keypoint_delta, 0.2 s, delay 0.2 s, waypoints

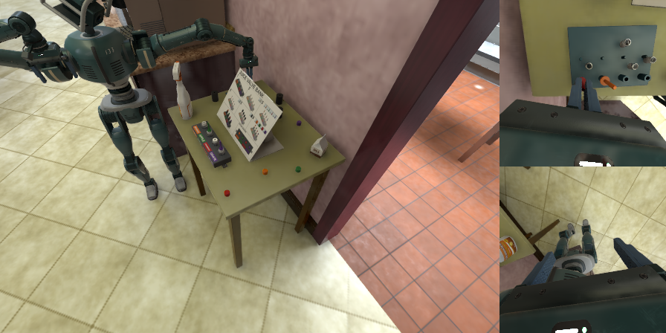R -804 547 918, 0 100 1, -94 0 -33, 110. L 8 836 1406, 8 97 -25, -95 0 -30, 7. Base. Camera 907, 1 78 62, 100 -1 0

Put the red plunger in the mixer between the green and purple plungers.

R500500501501500498501500498 L500490499504500503496500501 B500500500
